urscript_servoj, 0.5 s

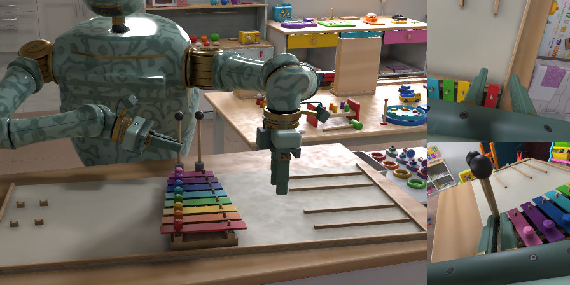R joints 82 12 -85 116 -133 30 9, 352 205 963, -7 96 -27, 100 7 -1, 7. L joints 109 54 -79 64 136 -134 -14, 588 461 990, 0 0 -100, 96 29 0, 35. Torso joints 220. Base. Camera 1628 495 1456, -93 -14 -35, -16 99 0
servoj([1.4231, 0.2161, -1.4818, 2.0258, -2.3222, 0.5284, 0.1610]) # right
rq_move(240) # right
servoj([1.9045, 0.9436, -1.3746, 1.1115, 2.3650, -2.3345, -0.2531]) # left
rq_move(174) # left
set_torso([0.220])
set_base([0.000, 0.000, 0.0000])

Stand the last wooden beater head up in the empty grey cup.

servoj([1.4234, 0.2160, -1.4828, 2.0236, -2.3189, 0.5260, 0.1589]) # right
rq_move(210) # right
set_base([0.000, 0.000, -0.0001])
